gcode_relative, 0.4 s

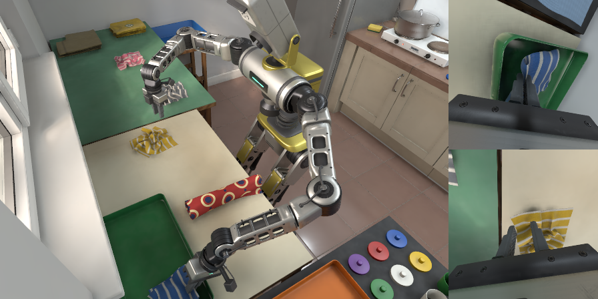R 417 -318 97, 0 0 -100, -35 94 0, 29. L 588 422 31, 52 1 -85, 85 1 52, 3. Base. Camera 645 728 919, -33 -61 -72, -88 47 0

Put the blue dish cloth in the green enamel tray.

T2 G91 G1 X10.8 Y-1.1 Z-1.3 A0.1 B-0.3 C0.0 S5.7
